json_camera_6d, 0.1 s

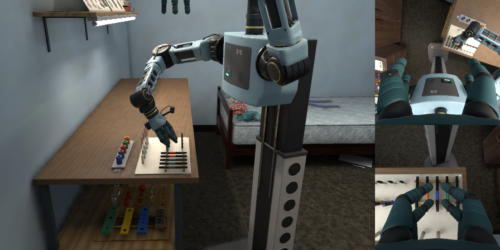R -68 66 1285, 53 79 31, 3 35 -94, 15, tips 19 -16 131, 19 15 131, -19 15 131, -19 -15 131. L -39 -356 942, 0 94 35, -32 -33 89, 112, tips 19 66 131, 19 -66 131, -19 -66 131, -19 66 131. Base. Camera 614, 0 -94 -35
{"right": {"position": [-0.068, 0.066, 1.285], "rotation": [0.847, -0.505, -0.165, 0.026, 0.350, -0.936], "gripper": 0.015, "thumb": [0.019, -0.016, 0.131], "index": [0.019, 0.015, 0.131], "middle": [-0.019, 0.015, 0.131], "ring": [-0.019, -0.015, 0.131]}, "left": {"position": [-0.039, -0.356, 0.942], "rotation": [-0.947, 0.112, -0.301, -0.321, -0.328, 0.888], "gripper": 0.112, "thumb": [0.019, 0.066, 0.131], "index": [0.019, -0.066, 0.131], "middle": [-0.019, -0.066, 0.131], "ring": [-0.019, 0.066, 0.131]}, "base": [0.000, 0.000, 0.000]}

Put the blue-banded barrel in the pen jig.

{"right": {"position": [-0.062, 0.108, 1.301], "rotation": [0.848, -0.504, -0.167, 0.024, 0.351, -0.936], "gripper": 0.014, "thumb": [0.019, -0.015, 0.131], "index": [0.019, 0.015, 0.131], "middle": [-0.019, 0.015, 0.131], "ring": [-0.019, -0.015, 0.131]}, "left": {"position": [-0.039, -0.356, 0.942], "rotation": [-0.947, 0.112, -0.302, -0.322, -0.329, 0.888], "gripper": 0.112, "thumb": [0.019, 0.066, 0.131], "index": [0.019, -0.066, 0.131], "middle": [-0.019, -0.066, 0.131], "ring": [-0.019, 0.066, 0.131]}, "base": [0.000, 0.000, 0.000]}
